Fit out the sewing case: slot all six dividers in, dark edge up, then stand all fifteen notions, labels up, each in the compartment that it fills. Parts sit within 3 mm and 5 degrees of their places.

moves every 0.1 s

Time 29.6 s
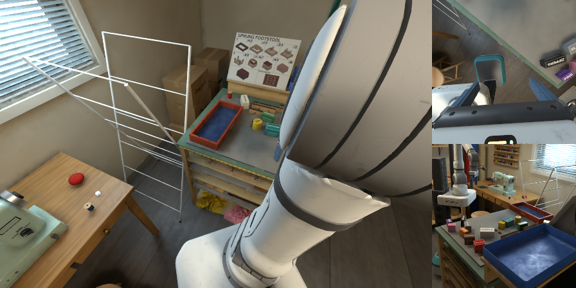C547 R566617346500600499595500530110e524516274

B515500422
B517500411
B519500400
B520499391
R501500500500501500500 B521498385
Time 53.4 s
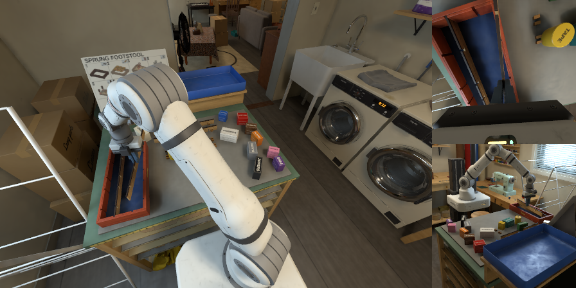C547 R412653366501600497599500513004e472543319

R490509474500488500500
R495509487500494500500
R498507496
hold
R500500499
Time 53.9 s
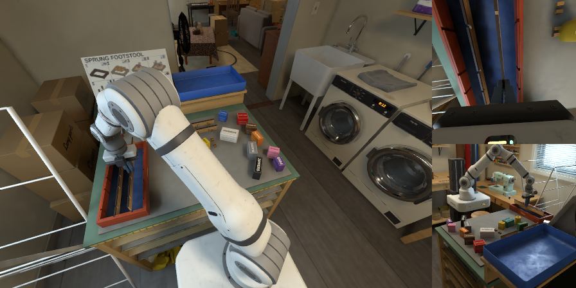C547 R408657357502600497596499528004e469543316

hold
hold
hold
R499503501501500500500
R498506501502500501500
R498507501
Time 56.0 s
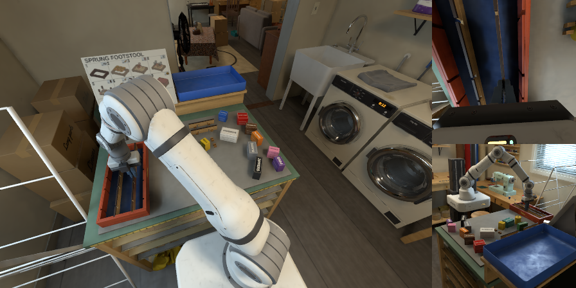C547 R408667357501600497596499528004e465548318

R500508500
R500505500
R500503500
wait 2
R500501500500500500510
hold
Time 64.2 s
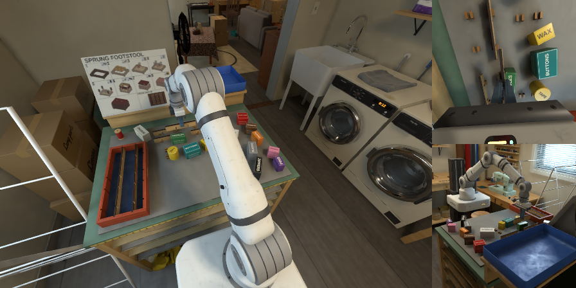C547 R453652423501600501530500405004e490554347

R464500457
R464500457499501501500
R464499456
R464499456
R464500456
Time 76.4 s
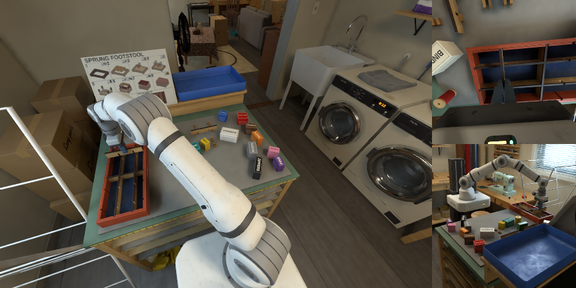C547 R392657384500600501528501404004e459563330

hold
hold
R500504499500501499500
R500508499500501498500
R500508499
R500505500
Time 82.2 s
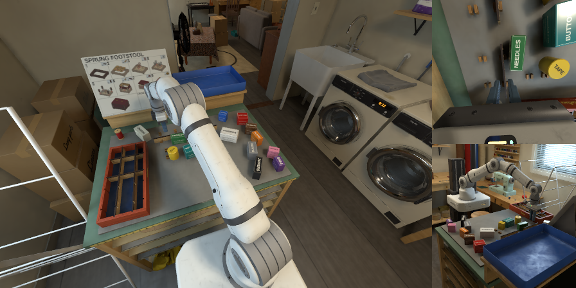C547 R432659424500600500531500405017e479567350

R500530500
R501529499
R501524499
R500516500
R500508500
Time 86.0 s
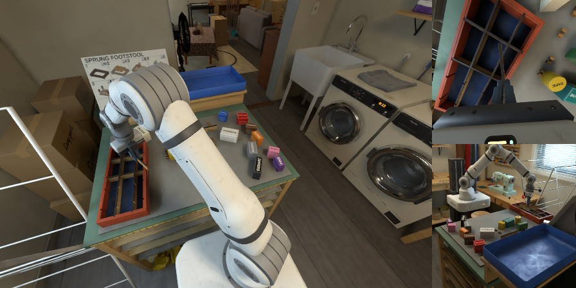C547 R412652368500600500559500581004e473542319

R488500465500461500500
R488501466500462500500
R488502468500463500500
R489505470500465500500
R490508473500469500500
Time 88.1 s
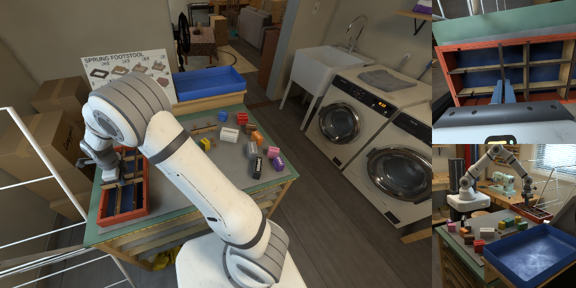C547 R403661345497600500472500596004e467542310

R500502501
R500503500500500499500
R500502498
R500504499501500498500
R499506500500500498500
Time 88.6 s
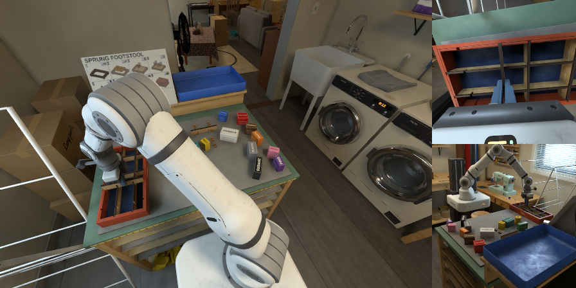C547 R403662345499600500472499596004e466543310

R500507500
R500506500
R500507500
R500508500
R500510500
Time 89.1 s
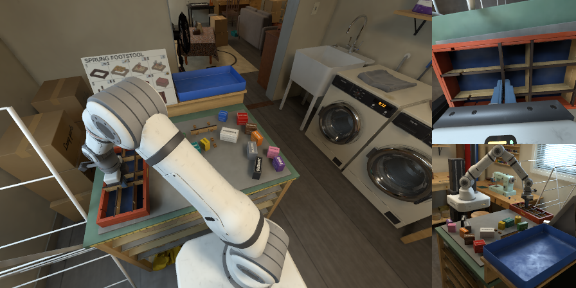C547 R403666345500600500472500596004e464545311

R500511500
R500509500
R500507500
hold
hold
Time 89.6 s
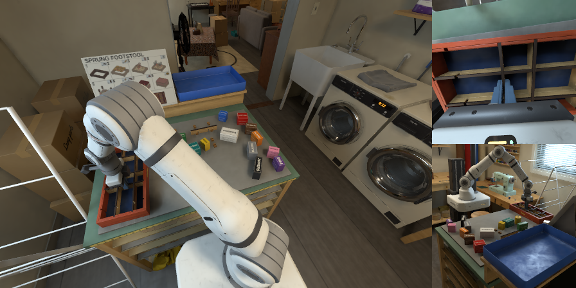C547 R403670345500600500472500596004e462547312

R500502500500500500510
R500501500
hold
hold
hold
hold
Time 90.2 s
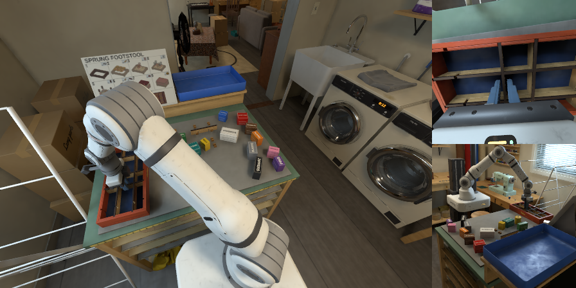C547 R403670345500600500472500596014e462547312

hold
R501490500
R501479500
R502470502
R505467506
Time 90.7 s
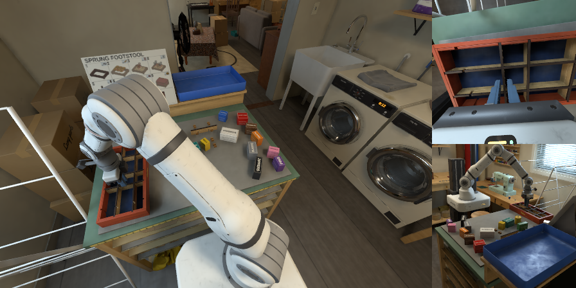C547 R403661346500600500472500596014e465544311

R514473517
R523481527500500500503
R530490535
R532495539500499500500
R533498541
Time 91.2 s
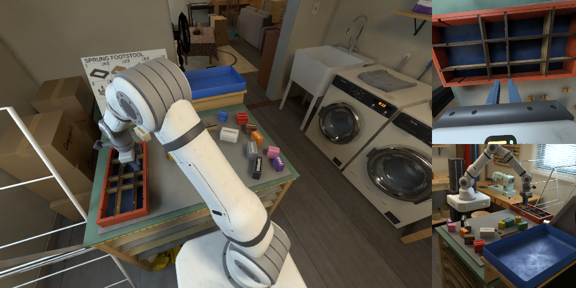C547 R417653362500600500471500596017e475539315

R534499542
R535500542
R535500542
R534500541
R534500541501499499500
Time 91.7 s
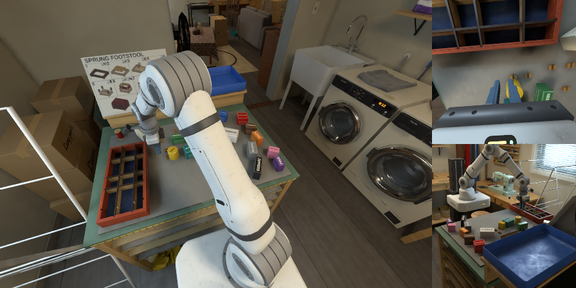C547 R435653384500600500471500596017e483540325

R535500541
R535500541
R534500541500500500500
R534500541
R534500541500499500500
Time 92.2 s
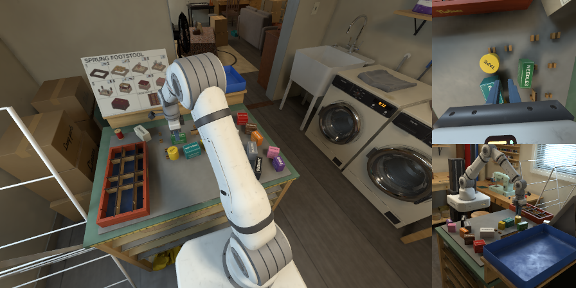C547 R454654406500600500470500595017e491544337

R535499542
R535500541
R534500541
R534500541
R533501540
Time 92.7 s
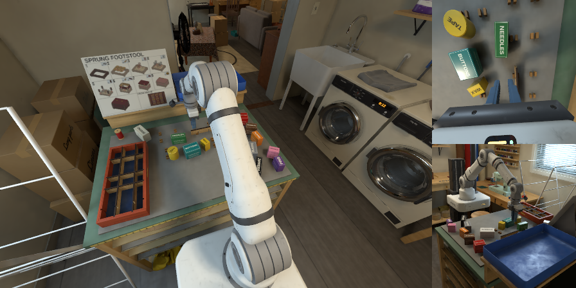C547 R472654428500600499470501595017e499552349

R530504536
R526506531501499500500
R517508520
R509508510
R503505503
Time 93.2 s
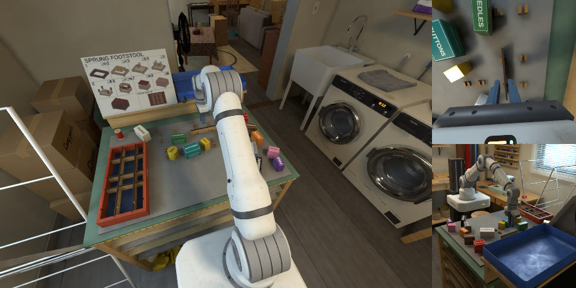C547 R482657440500600500469500595017e504561357

R501502501
hold
hold
hold
R499510500
R499521500
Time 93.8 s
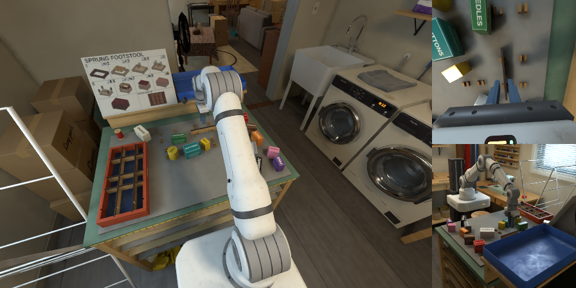C547 R482659440500600500469500595017e504562358

R499530500
R499529500
R499524500
R499516500
R500508499
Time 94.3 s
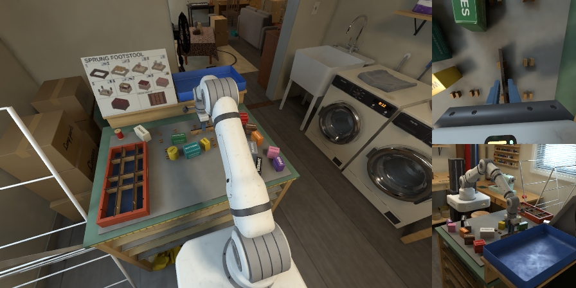C547 R481672440500600500469500595017e503568361

hold
hold
R500500500500500500483
hold
hold
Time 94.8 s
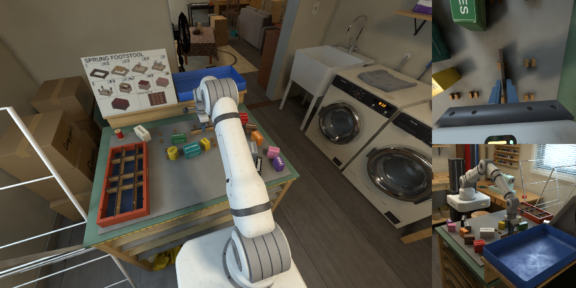C547 R481673440500600500469500595007e503568361

hold
hold
hold
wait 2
R500492500
R500484500
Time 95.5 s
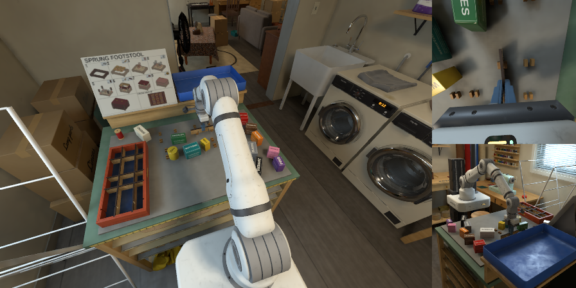C547 R481671440500600500469500595004e503568361

R499478498500502500500
R498478495500504499500
R495477491500507500500
R491476486500511500500
R487478479499516500500
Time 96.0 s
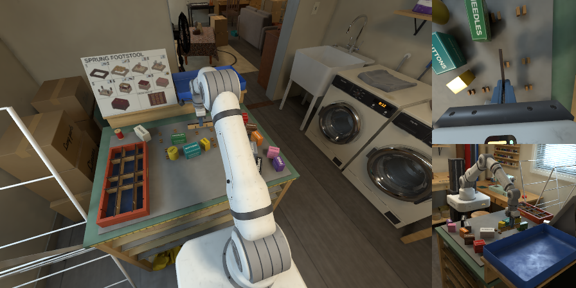C547 R478659435500600500482500598004e502560356

R484481473499520500500
R481485468500524500500
R478488464500528500500
R475492461499531500500
R474495458499533501500
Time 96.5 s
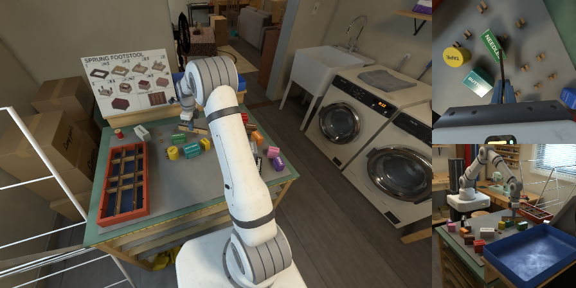C547 R467653417500600500531500595004e498548344

R473497455500535501500
R472498453500537500500
R470499452499538500500
R470500452499538501500
R471500452499538501500
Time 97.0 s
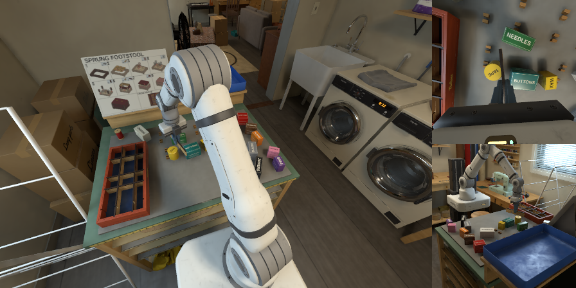C547 R452652392500600500584500555004e493538330

R471499452499538501500
R470500452500538500500
R470500452500538500500
R470500452499538501500
R471500452499538501500
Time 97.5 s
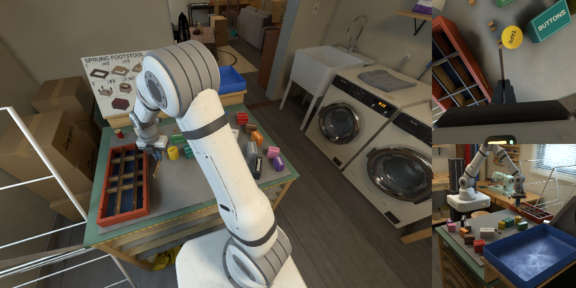C547 R436652366500600500599500488004e487533317

R471500453499538500500
R470499452499538500500
R471500453499537501500
R472501454500536501500
R473502455500536500500
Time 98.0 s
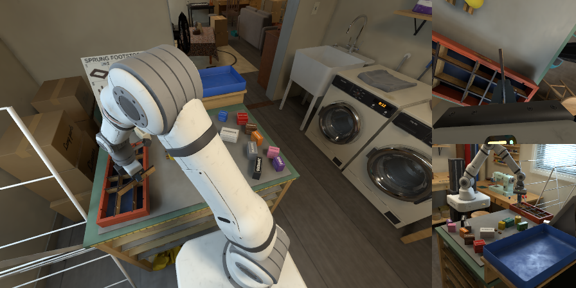C547 R420652342500600501570500429004e480532306

R473503457499534500500
R475505460499532501500
R479507465500528501500
R486509476500519500500
R492509488499510500500
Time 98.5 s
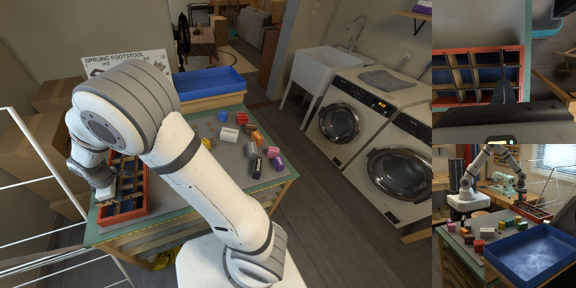C547 R410656325501600500530500405004e473534299

R497506497499504500500
R499503499500502500500
hold
hold
hold
R501504500500500499500
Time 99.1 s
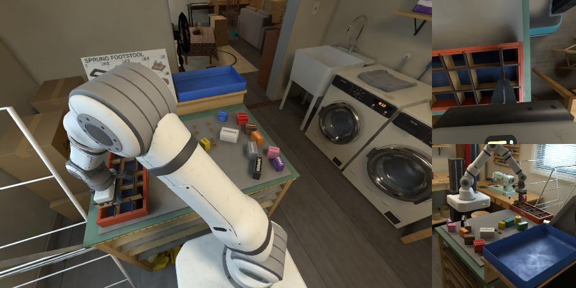C547 R409657324501600500527500404004e472535298

R502507499501500498500
R502507499
R501505500
R500503501
R499502502
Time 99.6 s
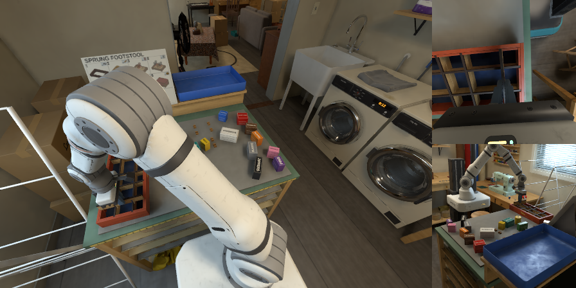C547 R410660324502600501528500404004e470536299

R499501501
R500501499
R499502499
R499503501
R500502500
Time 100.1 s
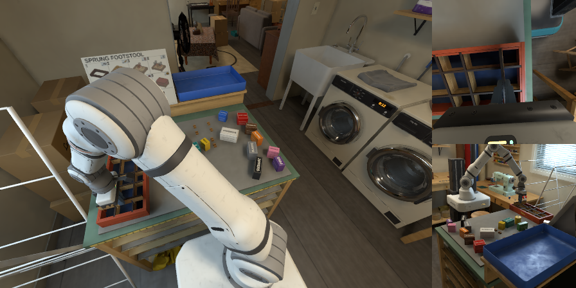C547 R409661324502600501528500404004e469537299

R501502499499500501500
R501504499499500502500
R501506500
R500507500
R500506500
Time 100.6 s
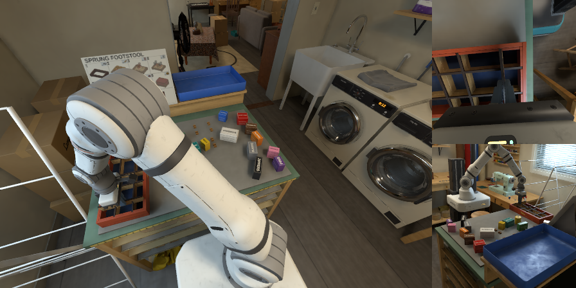C547 R410664324501600500528500404004e468537300

R500507500
R500508500
R500510500
R500511500
R500509500
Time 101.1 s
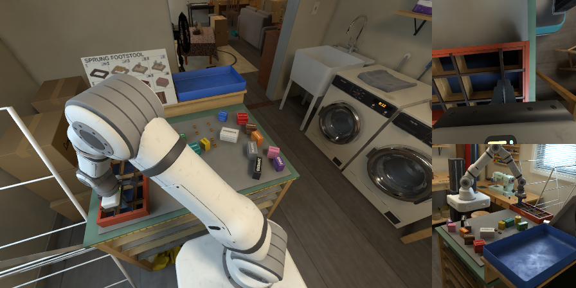C547 R410669324501600500528500404004e466539301

R500506500
R500503500
hold
hold
R500502500500500500510
R500501500
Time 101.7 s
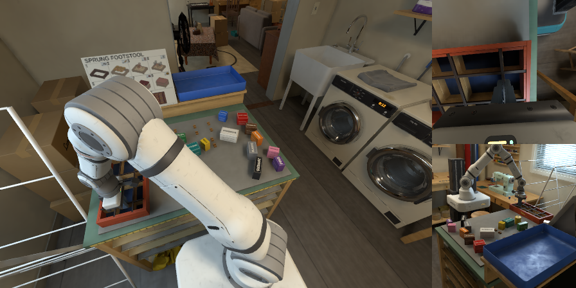C547 R409670324501600500528500404008e465540301

hold
hold
R501499499
hold
hold
hold
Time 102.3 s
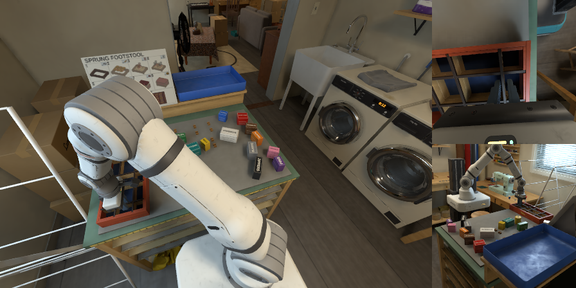C547 R410670324501600500528500404014e465540301

R500490500
R500479501
R503469502
R509466505
R521472513500499500500
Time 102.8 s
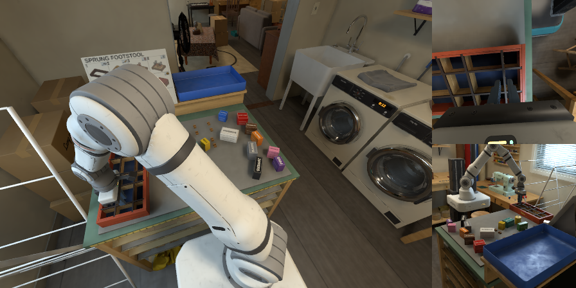C547 R411659325500600500528500404014e472534299

R532482521500499500540
R540491527500499500540
R544496529500499500540
R546498530500499500540
R547499531500499500540
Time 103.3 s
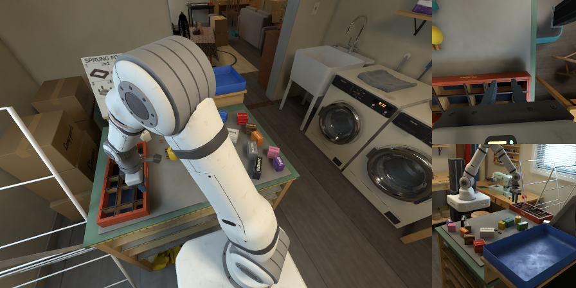C547 R432653338500600500530500404036e486528303

R547500531501499500540
R547500530501499499535
R546500530
R546500531500499499500
R547500531
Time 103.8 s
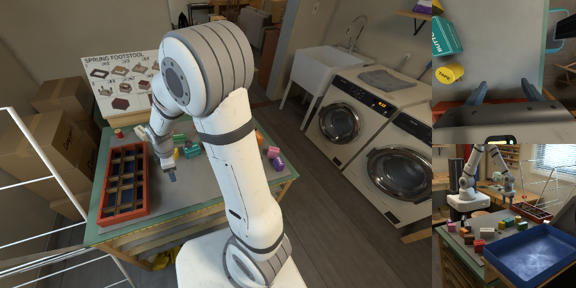C547 R457653354500600500531500405080e498525308

R547500530500499499500
R547500530501498499500
R546500531
R547500531500499500500
R547500531500499500500
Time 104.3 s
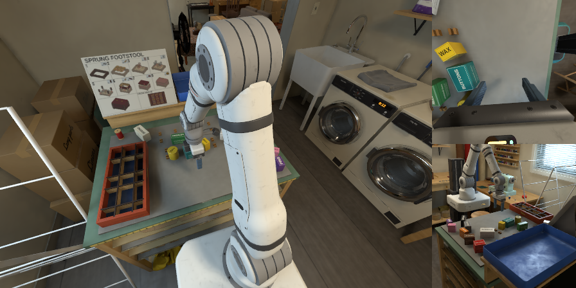C547 R481653370499600500533500406080e508525314

R547500531
R546500531501499499500
R546500531501498499500
R547500531
R547500531500499499500
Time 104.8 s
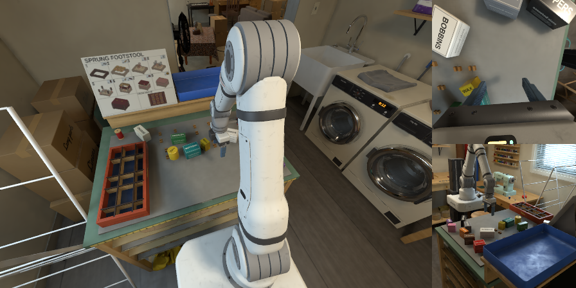C547 R504654385499600500536500407080e518528323

R547500531
R546500531500499499500
R547500530
R547500530500499500500
R546499531501499500500
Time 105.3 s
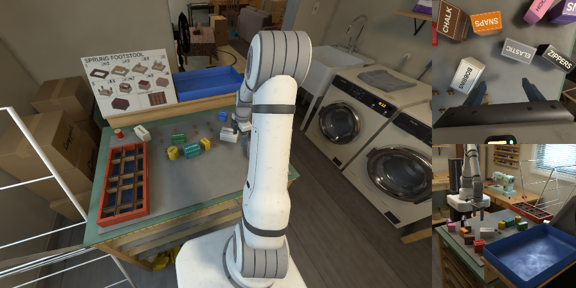C547 R531654403499600499537500407080e528534333

R546500530501499499500
R545501529500498499500
R541504527
R536506523
R524508515
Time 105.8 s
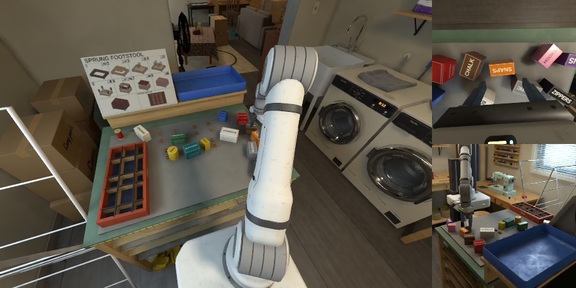C547 R553655417500600499539500408080e539543343

R512508508
R504505503
R501502501
hold
R500500500
hold
